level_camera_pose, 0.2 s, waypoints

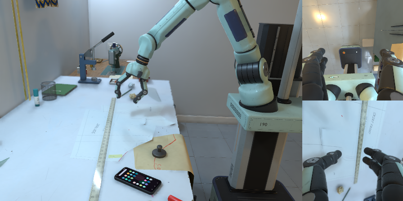R -97 404 1145, -35 94 -2, -94 -35 -7, 63, tips 0 -44 177, 15 42 178, -15 42 178. L 627 231 671, 0 100 0, -100 0 1, 152, tips 0 92 177, 15 -91 178, -15 -91 178. Camera 526, 1 35 94, 100 -4 0
R476601536465594498406465493063t500500500i500500500m500500500 L657558418500600500400500501152t500500500i500500500m500500500

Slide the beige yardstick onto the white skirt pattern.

R482596537466594498406466493084t500488500i500512500m500512500
